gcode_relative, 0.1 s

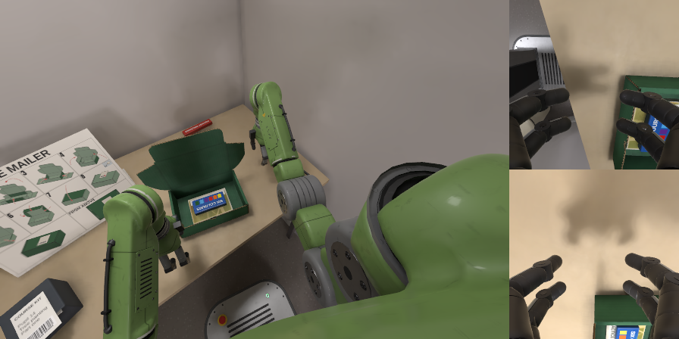R 550 -269 117, 1 0 -100, -100 1 -1, 72, tips 18 -44 147, 18 44 146, -18 44 147, -18 -44 147. L 326 107 122, 1 0 -100, 100 0 1, 52, tips 18 34 134, 18 -34 134, -18 -34 134, -18 34 134. Base. Camera 89 -28 713, 54 -24 -80, -41 -91 0

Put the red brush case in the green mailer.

T1 G91 G1 X1.6 Y-0.3 Z-1.1 A0.0 B0.0 C0.0 S72.8
T2 G91 G1 X1.6 Y-0.3 Z-0.5 A0.0 B0.0 C0.0 S52.7
M100 (base) 19.2 -5.3 1.3
